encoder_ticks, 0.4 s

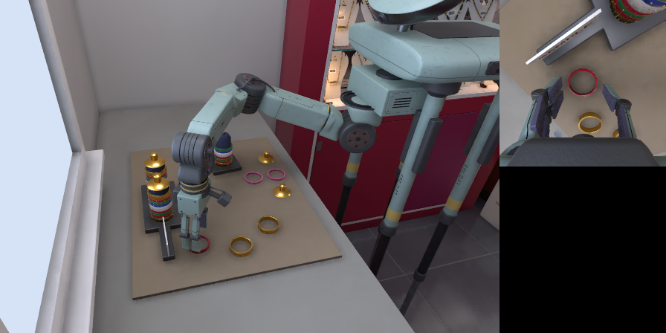R joints 20 108 -92 83 -72 91 -89, 755 219 52, 0 0 -100, -47 -88 0, 69. Torso joints 614. Base. Camera 811 860 691, -23 -79 -56, -97 25 4
2277,3276,1006,2991,1230,3080,1034,69,614,0,0,2048

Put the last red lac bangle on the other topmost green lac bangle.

2278,3256,990,3002,1213,3060,1038,48,614,0,0,2048
